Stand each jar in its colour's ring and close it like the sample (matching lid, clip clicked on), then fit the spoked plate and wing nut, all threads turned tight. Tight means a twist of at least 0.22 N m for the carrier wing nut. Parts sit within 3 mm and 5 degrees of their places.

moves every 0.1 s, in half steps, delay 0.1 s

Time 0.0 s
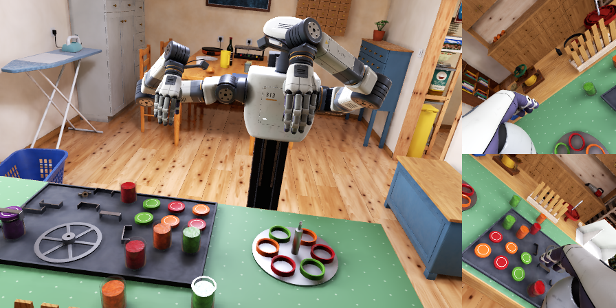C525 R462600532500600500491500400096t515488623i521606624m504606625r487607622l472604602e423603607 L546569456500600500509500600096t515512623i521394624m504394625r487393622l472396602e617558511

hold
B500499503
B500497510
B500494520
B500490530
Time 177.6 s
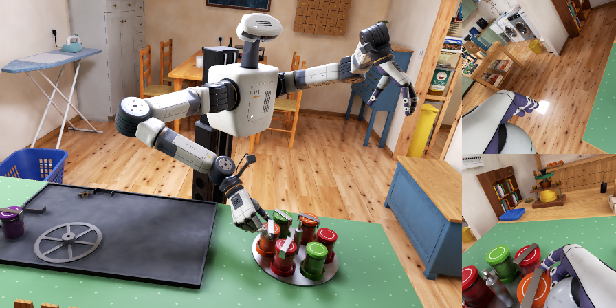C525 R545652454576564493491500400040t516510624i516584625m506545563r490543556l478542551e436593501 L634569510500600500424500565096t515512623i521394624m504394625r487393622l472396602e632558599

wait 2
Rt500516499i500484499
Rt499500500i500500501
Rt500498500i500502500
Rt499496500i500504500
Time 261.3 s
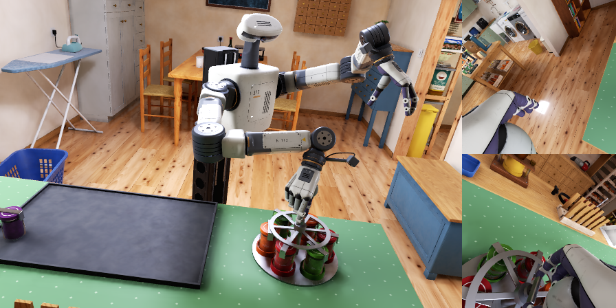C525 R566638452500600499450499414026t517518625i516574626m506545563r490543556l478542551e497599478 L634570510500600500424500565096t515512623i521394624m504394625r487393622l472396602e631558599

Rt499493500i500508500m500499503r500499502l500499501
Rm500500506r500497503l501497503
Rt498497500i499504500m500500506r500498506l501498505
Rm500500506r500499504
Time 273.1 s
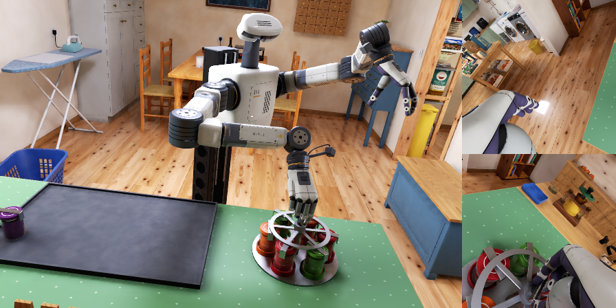C525 R568641453501600500511500401008t505530624i517562626m506543572r491541564l479540558e480590479 L635569510500600500424500565096t515512623i521394624m504394625r487393622l472396602e632558599

hold
R491506500502506504500
hold
hold
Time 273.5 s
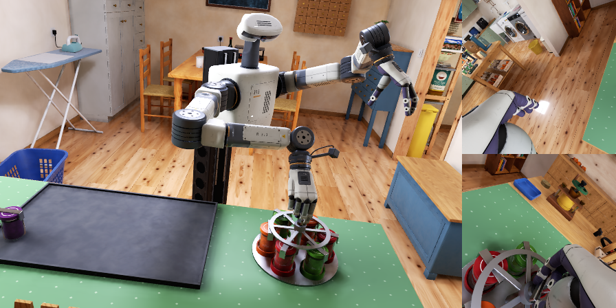C525 R568641453501600500506500400008t505530624i517562626m506543572r491541564l479540558e482590478 L635570510500600500424500565096t515512623i521394624m504394625r487393622l472396602e632558599

R491506500501498502500
R491508500501474502500
R491508500501448502500
R491506500502434504500
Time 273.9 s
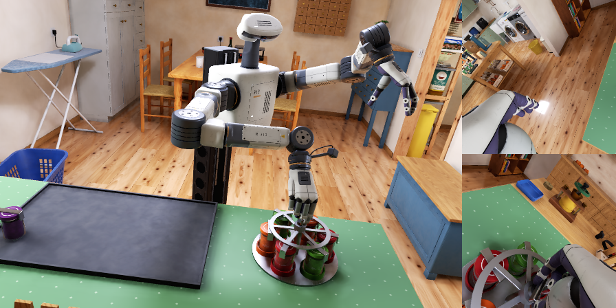C525 R568641453501600500513500401008t506529624i517561626m506543572r491541564l479540558e480590479 L635570510500600500424500565096t515512623i521394624m504394625r487393622l472396602e632558599

R493502499501434502500
R495482498503456501500t504498500i499503500m500500501r500500501l500500501
R496456500t502490500i499511500
R498428501t501484500i500515500m500500502r500500502l500500501
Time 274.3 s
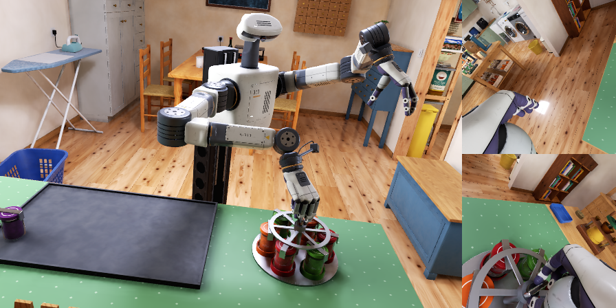C525 R567638453499600501553501415010t514529625i515565626m506544573r491541565l479539558e470589481 L634570510500600500424500565096t515512623i521394624m504394625r487393622l472396602e632558599

R501416502i500513500e504472500
R502424499
R499442498
R500468500500500500500
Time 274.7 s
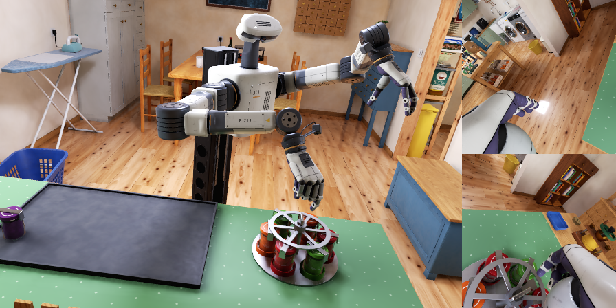C525 R567623453499600501553501415031t515515625i515579626m506543574r491541566l478540559e471585481 L634569510500600500424500565096t515512623i521394624m504394625r487393622l472396602e631558599

hold
hold
hold
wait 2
R499502498
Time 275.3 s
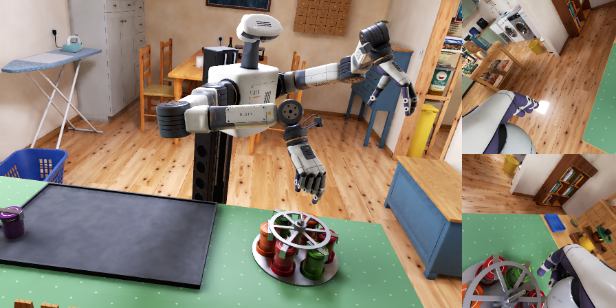C525 R567620453499600501553501415032t515515625i515579626m506543574r491541566l478540559e471584481 L634569510500600500424500565096t515512623i521394624m504394625r487393622l472396602e631558599

hold
hold
hold
hold
hold
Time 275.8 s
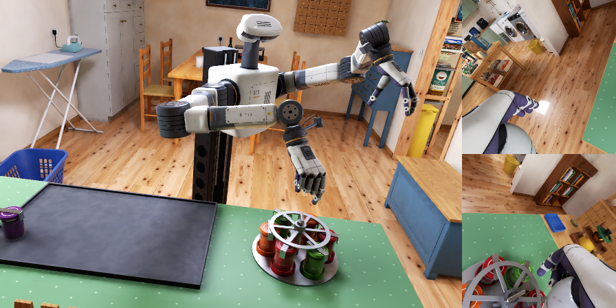C525 R567620453499600501553501415032t515515625i515579626m506543574r491541566l478540559e471585481 L634569510500600500424500565096t515512623i521394624m504394625r487393622l472396602e631558599

hold
hold
hold
hold
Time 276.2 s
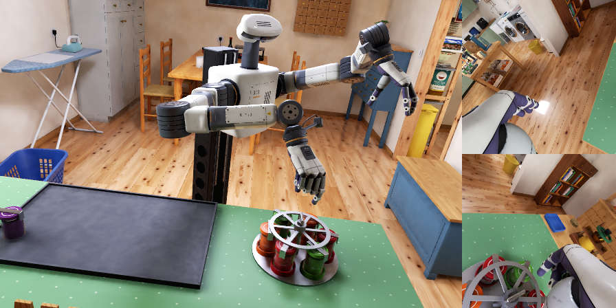C525 R567620453499600501553501415032t515515625i515579626m506543574r491541566l478540559e471585481 L634569510500600500424500565096t515512623i521394624m504394625r487393622l472396602e631558599

done
